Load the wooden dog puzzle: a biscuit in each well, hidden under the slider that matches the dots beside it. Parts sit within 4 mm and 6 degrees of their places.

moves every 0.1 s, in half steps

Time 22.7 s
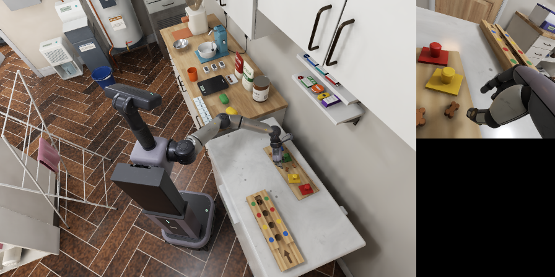C555 R572799402538591482463497407019t512518604i513561606m506537562r492534555e491741442

hold
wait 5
R498498499
hold
hold
R513506492
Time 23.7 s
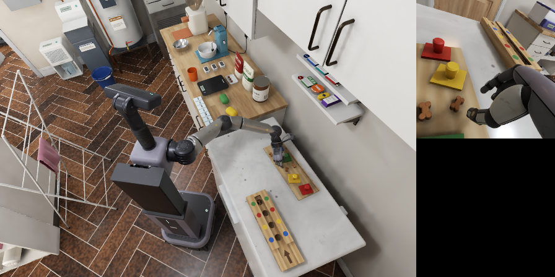C555 R573800403538591482462497407019t512518604i513561606m506537562r492534555e492742441

R528516485
R536530481
R534542483
R520546490
R509544494
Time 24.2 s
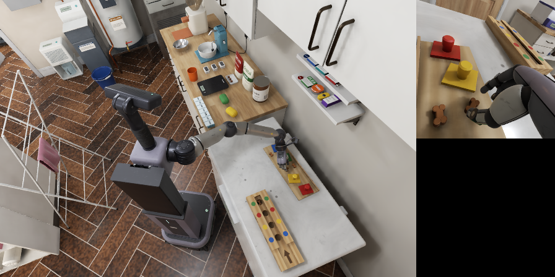C555 R580807400538591482462497407019t512518604i513561606m506537562r492534555e498747432

R500530500
R498516499
hold
hold
hold
R497498500t500505500i500494500
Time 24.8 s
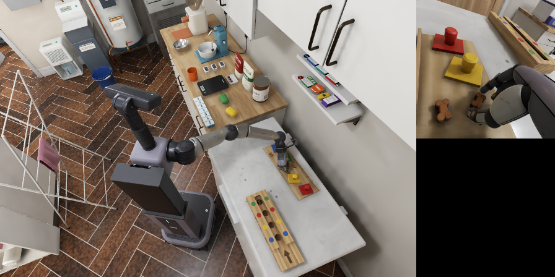C555 R580811400538591482462497407019t512518604i513561606m506537562r492534555e499750430

hold
Rt500505500i500494500
Rt500501500i500497499
Rt501505499i501493498m500500499
Rt501509498i502489497m500500497r500500497
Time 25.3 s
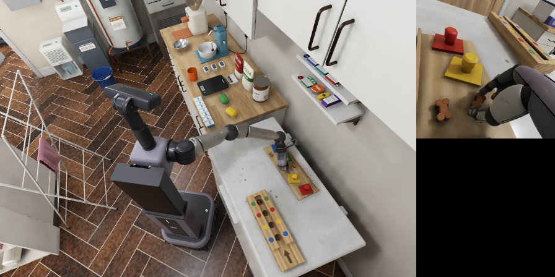C555 R580811400538591482462497407013t512521605i513556605m506537562r492534555e499750430

Rt501512497i502489497
Rm500500497
Rt501512497i501489497m500500497r500500498
Rr500500498
Rm500500497r500500498
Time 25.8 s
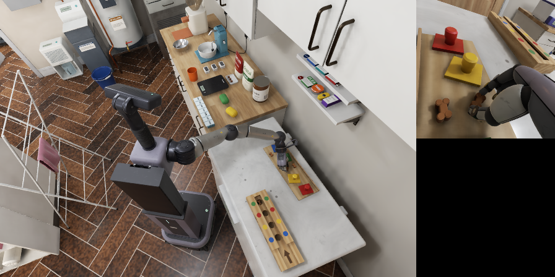C555 R580811400538591482462497407012t513522604i513555605m506537557r492534551e499750430

hold
Rm500500498r500500498
Rm500500498
R498494499
R497476498m500501498r500501498
R495452494
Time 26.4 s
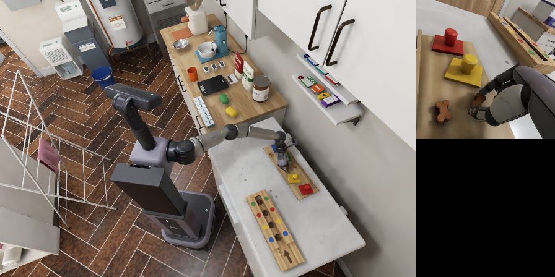C555 R580810400538591482462497407012t513522604i512555605m506537553r492535548e499749430

R482426477500492500500
R467414454500484500500e457440567
R448422425500474500500
R434442403501468498500
R426466388498464499500
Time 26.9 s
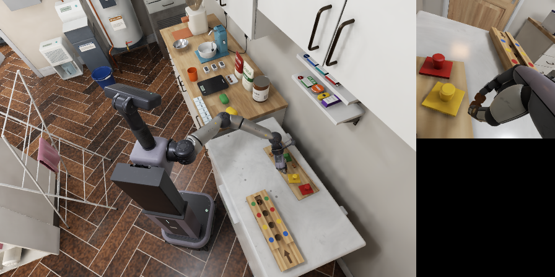C555 R572795388541591489477499403012t513522604i512555605m506538553r492535547e492737442

R421482380498462499500
R423492378497460500500
R423494378497462500500
R424498384497464500500
R426500390497466500500e552346335
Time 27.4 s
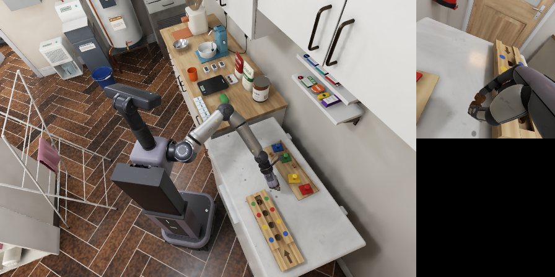C555 R557793364543590499503498400012t513522604i512555605m506538553r492535547e495713434

R428502394497466500500e542372311
R428504394498462499500e528406303
R428510394500462500500e518446324
R427516399501464498500e515484358
R437522416502472501500e519516408
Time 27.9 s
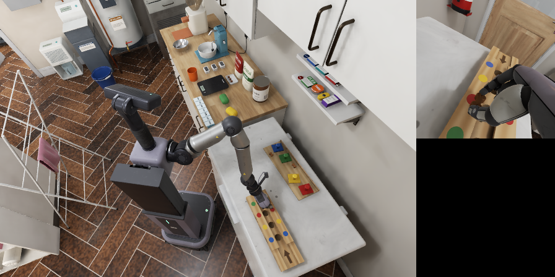C555 R544795344542591508526496404012t513522604i512555605m506538553r492535547e502694397

R453526439e522534449
R473522466500492500500e520534480
R486514485e513524492
Re506512499
hold
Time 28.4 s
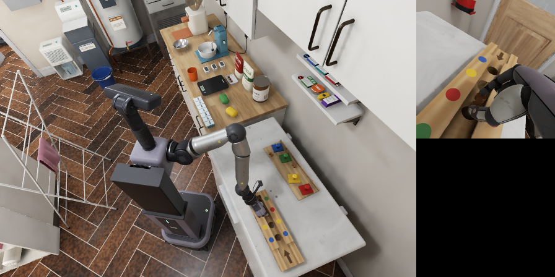C555 R538799336541590512533497406012t513522604i512555605m506538553r492535547e505698391

hold
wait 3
R500498503t500512497r500501500
hold
hold
hold
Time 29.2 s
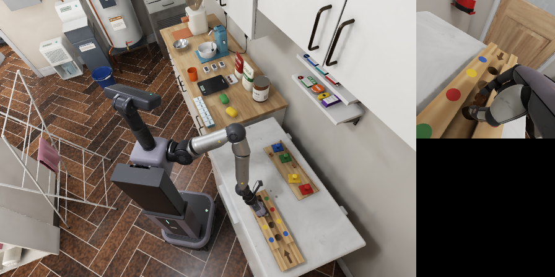C555 R538799336541590512533497406012t512522604i512555605m506538553r492536547e505699391

R499500502
R499514502t500508498i501491498e511518505
R499530502t500506499i501493499e519536508
R499540502t500505499i501495499m500500501r500500501e523548512
R499538502t500503499i501496499e520548510
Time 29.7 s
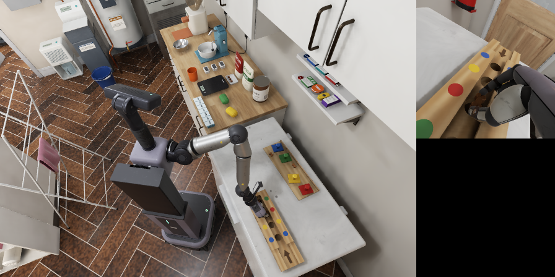C555 R538804336541591512533497406013t512521604i513556606m506538553r492536547e507703392

R497526500t500501500i500499500e513532509
Rt500499500i500501500m500500499r500500499
Rt500499500i500502500m500500499r500500499
Rt500497500i500503500
Rt500496500i500504500
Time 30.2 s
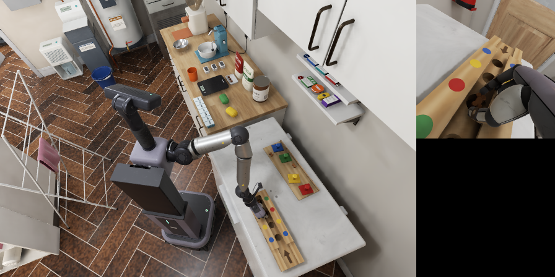C555 R538806336541590512533497406016t512519604i513559606m506538553r492536547e509707393

Rt500496500
Rt500496500
hold
hold
Rt499498500
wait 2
R498476503t499499500i500499500
R500452510
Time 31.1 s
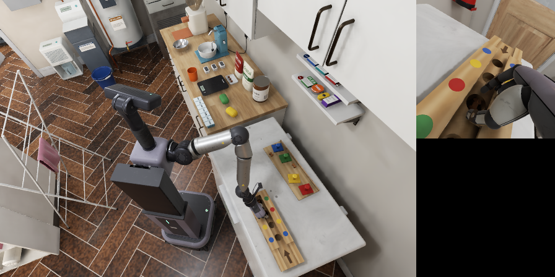C555 R538806336541591512533497406022t512515604i512561606m506538553r492536547e509707394

R506436539500500500500t500502500i500500499m500499502r500499502
R512436573500498500500t501502500m500499506r500499504
R517452606500496500500t501502500m500498506r500499504
R522470624500494500500m500499506r500499505
R523486632500492500500m499500504r500499504
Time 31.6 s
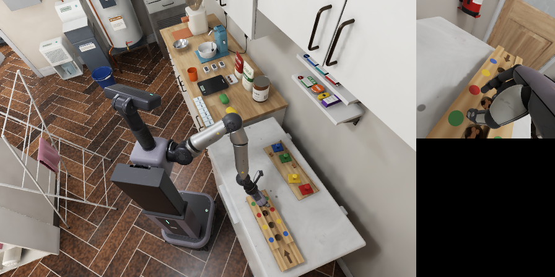C555 R541795350541590512535497406019t512517604i513561605m506536559r492535552e502696406

R524494635500492500500r500499504
R524496635500492500500m500501502
R524498635502492501500
R524498635502492501500
R524498635502490501500
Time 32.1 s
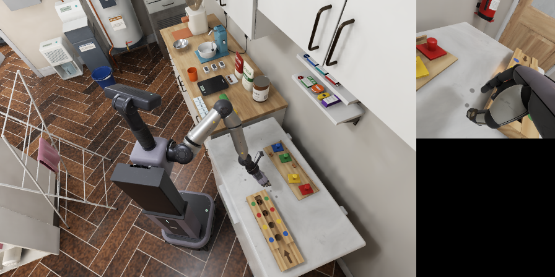C555 R546794378540591514540497408019t512517604i513561605m505537562r492534555e492696427

R524500635500492500500
R522500637500492500500
R522500637500492500500
R522502634500492500500
R521510628500492500500
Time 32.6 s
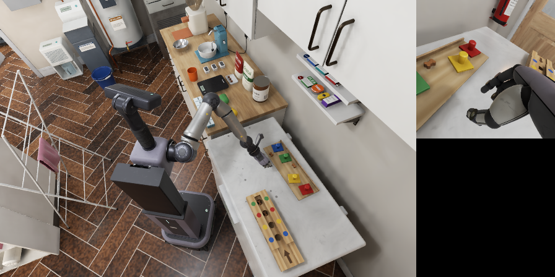C555 R551794403539591516544497410019t512517604i513561605m506537562r492534555e478703446

R519520617502494501500
R515530589
R508534560
R503526530500498500500
hold
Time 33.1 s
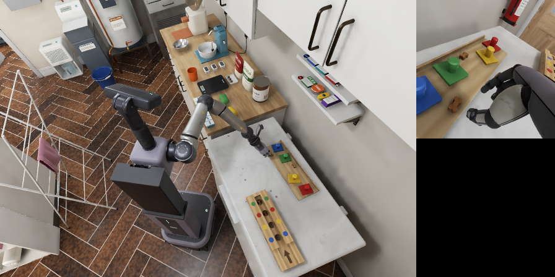C555 R555800424538591518547498412019t512517604i513561605m506537562r492534555e470715454

hold
hold
R498498499
hold
R508502503
R520510510501498498500
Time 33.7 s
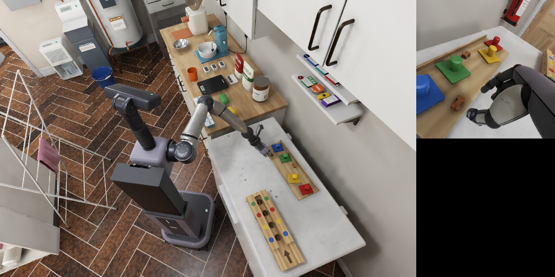C555 R555801424538591518548497412019t512517604i513561605m506537562r492534555e471716454

R531522515
R536536516
R528544513500498497500
R515546506
R503538502
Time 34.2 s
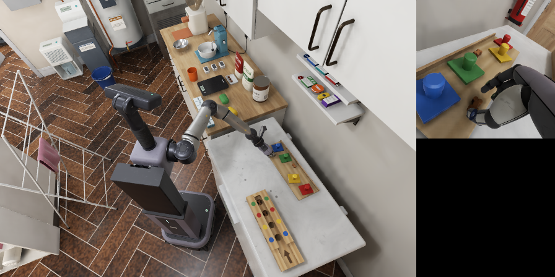C555 R561809427539590518549497413019t512517604i513561605m506537562r492534555e474724454

R498524499
hold
hold
hold
R497498500t500504500i500497500
hold
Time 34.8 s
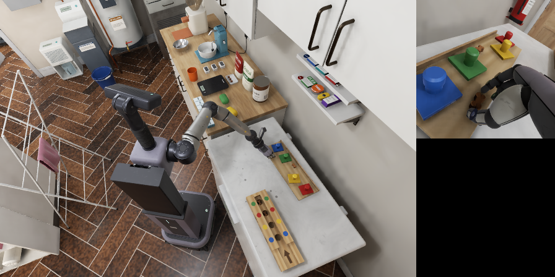C555 R561811427539590519549497413018t512518604i513561605m506537562r492534555e475727454

Rt500504500i500496500
R498498499t500504500i500497500
Rt500504500i500497500
Rt500501500i500499500
Rt501504499i501495499m500500499r500500499
Rt501508498i501491498m500500497r500500497
Rt501510497i501490497
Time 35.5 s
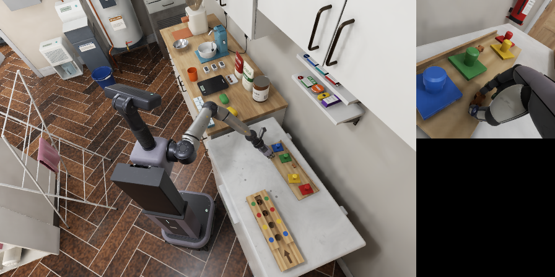C555 R561811427539590519549497413012t513523604i513557605m506537560r492534554e475727454

Rt500511497i501489497m500500497
Rm500500497r500500498
Rr500500498
Rt501510498i502490498m500500497r500500498
hold
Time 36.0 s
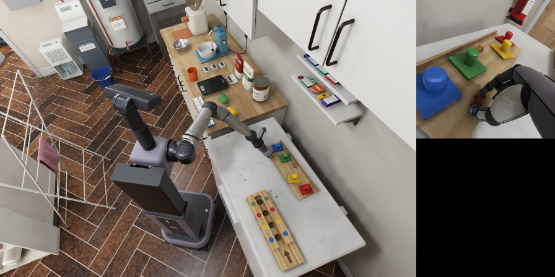C555 R561811427539590519549497413011t512523604i513557605m506537557r492534551e475727454

Rm500500497r500500498
hold
hold
R497498498m500501499r500501498
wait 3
R497474498m500500499r499501499
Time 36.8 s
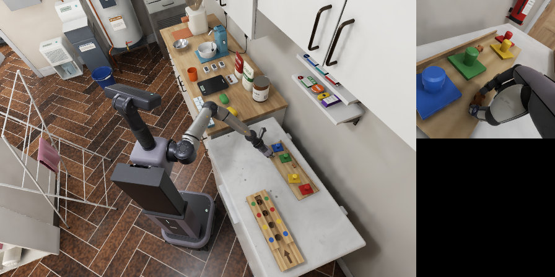C555 R561811427539590519549497413012t512523604i513557605m506538553r492535547e475727454

R497446490
R495418467
R489410436500502500500
R482424401502506501500
R478448376500508503500
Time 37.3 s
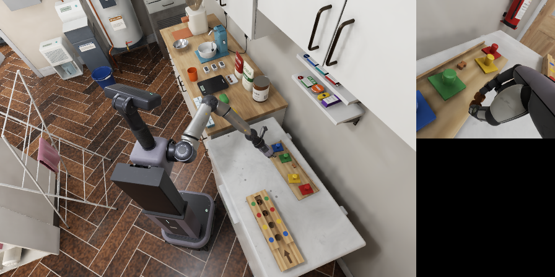C555 R560797419539590518548497412012t512523604i513557605m506538552r491536547e476712450

R475474364499508502500
R475488356500508500500t502511497r500501500e565446423
R473496355500508500500e568458416
R472498357500510500500e567464407
R472500357500510500500e564470398
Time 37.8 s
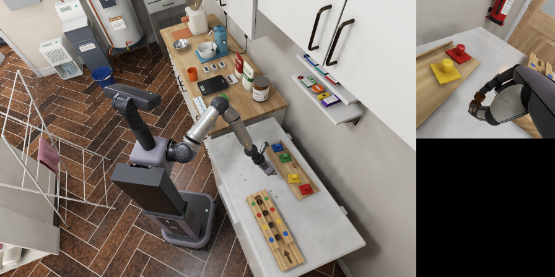C555 R556794389539590516543498410012t513523604i513557605m506538552r491536546e489700434

R472500357500510500500
R473500355500510500500
R473500355499508502500
R473500355497508500500
R472498357497508500500
